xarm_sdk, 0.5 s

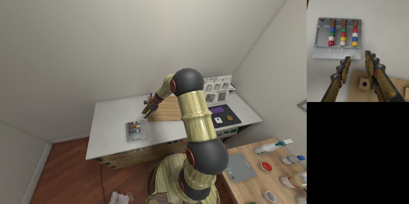R 563 154 942, 0 49 -87, 100 8 5, 36. Base. Head -11 51. Camera 54 178 1746, 62 -12 -77, -19 -98 0
arm.set_servo_cartesian([563.0, 154.2, 942.5, 176.8, -29.0, 96.3])
arm.set_gripper_position(232)
base.move(0.0, 0.0, 0.0)
head.move(-10.9, 50.5)

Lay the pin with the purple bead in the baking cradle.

arm.set_servo_cartesian([661.2, 133.9, 979.3, 176.4, -6.6, 99.1])
base.move(0.2, 0.0, 0.0)
